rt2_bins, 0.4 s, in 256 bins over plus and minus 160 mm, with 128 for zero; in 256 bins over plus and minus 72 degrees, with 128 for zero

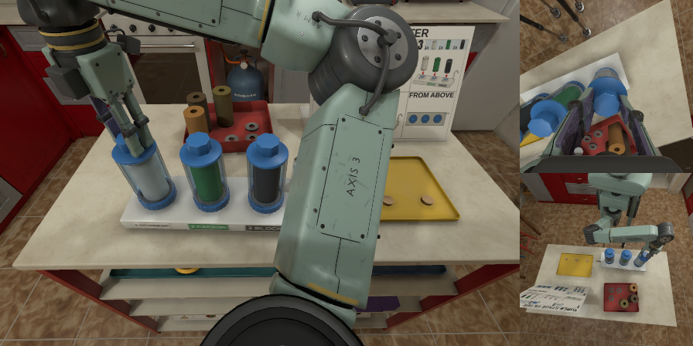R 497 309 207, 0 0 -100, 20 98 0, 40. Base. Head 13 48. Camera 233 17 472, 65 15 -74, 22 -98 0

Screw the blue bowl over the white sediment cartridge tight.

0 128 128 128 128 128 56 191 128 128 128 128 128
